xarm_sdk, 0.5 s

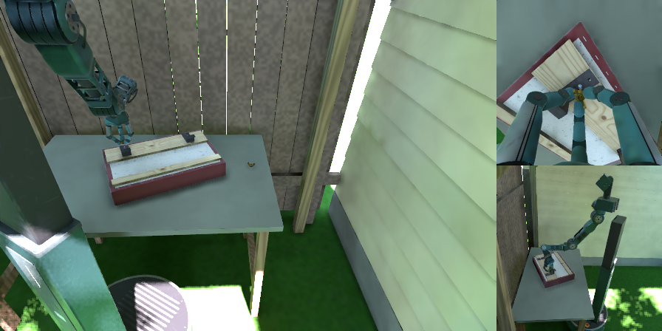R 397 275 136, 1 2 -100, 98 -21 0, 14, tips 0 -15 151, 14 8 151, -13 7 151. Base. Camera -319 -678 819, 73 35 -59, 46 -89 5
arm.set_servo_cartesian([396.6, 275.5, 136.4, 179.8, -1.0, 77.7])
arm.set_gripper_position(81)
arm.move_thumb(0.0, -15.1, 150.8)
arm.move_index(13.9, 8.0, 151.3)
arm.move_middle(-12.8, 7.4, 150.6)
base.move(0.0, 0.0, 0.0)

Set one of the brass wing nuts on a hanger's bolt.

arm.set_servo_cartesian([398.5, 274.9, 133.6, 180.0, 0.0, 80.4])
arm.set_gripper_position(3)
arm.move_thumb(0.0, -12.6, 149.8)
arm.move_index(7.1, 4.1, 148.1)
arm.move_middle(-8.2, 4.6, 148.4)
